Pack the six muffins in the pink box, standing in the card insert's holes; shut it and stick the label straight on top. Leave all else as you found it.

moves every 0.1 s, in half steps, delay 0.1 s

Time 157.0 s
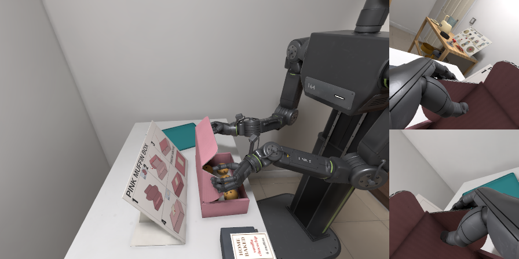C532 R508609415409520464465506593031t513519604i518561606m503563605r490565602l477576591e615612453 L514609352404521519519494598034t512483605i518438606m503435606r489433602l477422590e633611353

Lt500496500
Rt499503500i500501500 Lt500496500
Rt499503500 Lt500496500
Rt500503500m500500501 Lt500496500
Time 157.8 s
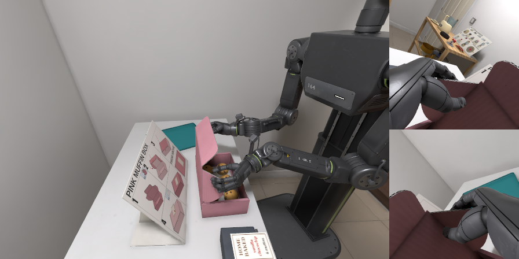C532 R508609415409520464464506593025t513526604i518563605m503564606r490566602l477577591e615612453 L514609352404521520519494598025t513474605i518437606m503435606r489433602l477421590e633611353

Rt500503500 Lt500496500
Rt500503500 Lt500496500
Rt500503500 Lt500496500
Rt500503500 Lt500496500
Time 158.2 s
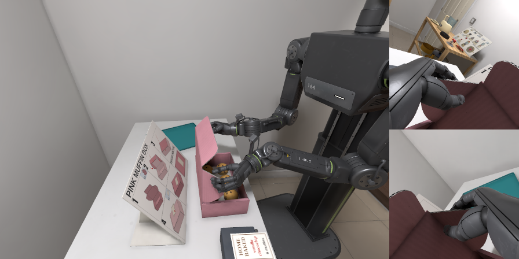C532 R508609415409520464464506593022t513529604i518563605m503564605r490566602l477577591e615612453 L514609352404521520519494598021t513469605i518437606m503435606r489433602l477421590e633611353

Rt500503500 Lt500496500
Rt500503500 Li500502499m500501499l500501500
Rt500503500 Lt500496498i500505499m500502499r500501500
Rt500503500 Lt501490495i500508498m500504499r500502499l500501501
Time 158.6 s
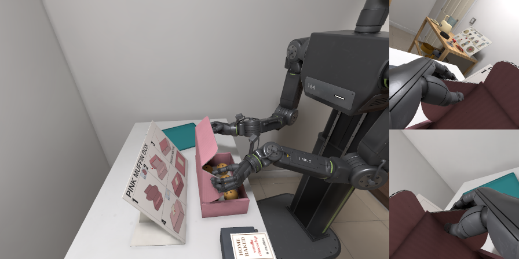C532 R508609415409521464464506593018t513533605i518563605m503564605r490566602l477577591e615612453 L514609352404521520519494598016t513465605i518438605m503436605r489433602l477422591e633611353

Rt500503500 Lt501486493i500510498m500505499r500503499l500501500
Rt500502499i500498500m500499500 Ll500501500
Rt500507497i500495500m500497500r500499500 Lr500502500l500502501
Rt501513494i500492499m500495499r500498500 Lt500498499l500503501
